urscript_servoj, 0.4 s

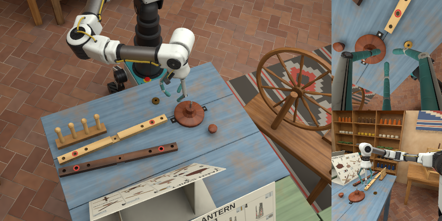R joints 83 42 -68 90 -100 103 46, 564 -165 112, 0 0 -100, -100 1 0, 37, tips 0 -25 200, 21 12 199, -21 12 199. Torso joints 274. Base. Camera 1230 -629 1187, -47 30 -83, 47 88 5
servoj([1.4482, 0.7256, -1.1949, 1.5734, -1.7379, 1.7986, 0.8080])
rq_move(201)
set_thumb([0.000, -0.025, 0.200])
set_index([0.021, 0.012, 0.199])
set_middle([-0.021, 0.012, 0.199])
set_torso([0.274])
set_base([0.000, 0.000, 0.0000])

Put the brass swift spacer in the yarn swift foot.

servoj([1.3259, 0.9024, -1.2010, 1.7923, -1.7536, 1.7120, 0.8487])
rq_move(191)
set_thumb([0.000, -0.029, 0.200])
set_index([0.025, 0.015, 0.199])
set_middle([-0.025, 0.014, 0.199])
set_base([0.000, 0.000, -0.0001])
